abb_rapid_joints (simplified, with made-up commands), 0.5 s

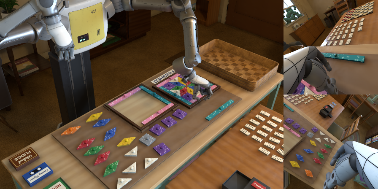R joints 64 88 -17 127 111 -110 61, 445 -352 452, -37 0 -93, 93 0 -37, 11, tips 17 31 122, 18 70 123, 7 47 80, -10 44 71. L joints 88 45 -109 78 -121 62 -65, 731 259 54, 10 -2 -100, -70 -71 -5, 11, tips 17 -31 122, 18 -70 124, 7 -47 80, -11 -44 71. Torso joints 708. Base. Camera 1460 -905 1092, -57 56 -60, 70 71 0
T_ROB_R: MoveAbsJ [64.4,88.1,-17.4,127.4,110.9,-110.2,60.8], v10, fine, tool0;
T_ROB_R: g_MoveTo 10.7;
T_ROB_R: Set_thumb [16.6,31.5,122.0];
T_ROB_R: Set_index [17.9,70.1,123.5];
T_ROB_R: Set_middle [6.6,46.8,80.4];
T_ROB_R: Set_ring [-10.3,43.8,71.3];
T_ROB_L: MoveAbsJ [88.2,45.5,-109.0,77.8,-120.8,61.6,-64.6], v10, fine, tool0;
T_ROB_L: g_MoveTo 10.6;
T_ROB_L: Set_thumb [16.5,-31.5,122.5];
T_ROB_L: Set_index [18.0,-69.7,123.8];
T_ROB_L: Set_middle [6.9,-46.7,80.0];
T_ROB_L: Set_ring [-11.1,-43.6,71.4];
Set_torso [707.8];
Set_base [0.0,0.0,0.0];

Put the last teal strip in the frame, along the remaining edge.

T_ROB_R: g_MoveTo 10.8;
T_ROB_R: Set_thumb [16.3,31.1,121.8];
T_ROB_R: Set_index [17.3,70.4,123.5];
T_ROB_R: Set_middle [6.4,46.8,80.8];
T_ROB_R: Set_ring [-10.3,43.8,71.2];
T_ROB_L: MoveAbsJ [81.3,44.8,-104.8,53.9,-109.3,38.6,-105.3], v200, fine, tool0;
T_ROB_L: Set_thumb [16.6,-31.4,122.5];
T_ROB_L: Set_index [18.0,-69.5,123.7];
T_ROB_L: Set_middle [6.9,-46.9,79.7];
T_ROB_L: Set_ring [-11.1,-43.7,70.8];
Set_base [0.0,-0.1,0.0];
